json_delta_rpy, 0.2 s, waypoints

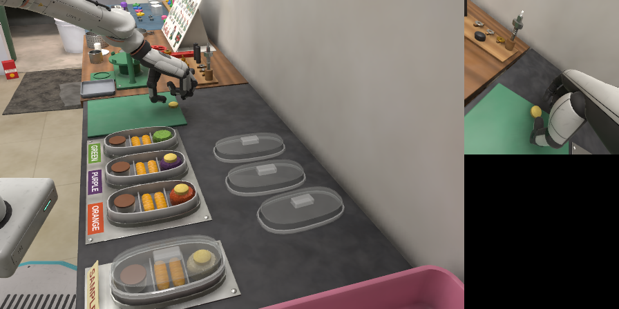R 491 465 25, 4 2 -100, 96 28 4, 27, tips 23 33 155, 23 100 156, 9 62 105, -14 57 94, -30 56 85. Base. Camera 666 -704 563, 1 84 -54, 100 -1 1

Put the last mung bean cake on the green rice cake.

{"arm": {"position": {"x": -4.0, "y": 2.0, "z": -4.0}, "grip": 0.19, "thumb": {"thumb_x": -0.1, "thumb_y": 0.9, "thumb_z": 0.0}, "index": {"index_x": -0.2, "index_y": 0.0, "index_z": -0.1}, "middle": {"middle_x": -0.2, "middle_y": 0.2, "middle_z": -0.4}, "ring": {"ring_x": -0.1, "ring_y": -0.1, "ring_z": -0.6}, "little": {"little_x": -0.5, "little_y": -0.1, "little_z": -0.4}}, "base": {"forward": -0.3, "left": 0.4, "turn_left": 0.0}}
